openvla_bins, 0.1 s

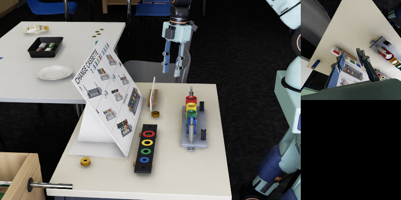R 83 -120 1624, -11 93 35, 75 31 -58, 44. Base. Camera 1548, -2 -89 -45

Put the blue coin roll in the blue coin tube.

113 125 135 126 138 136 81 128 128 128
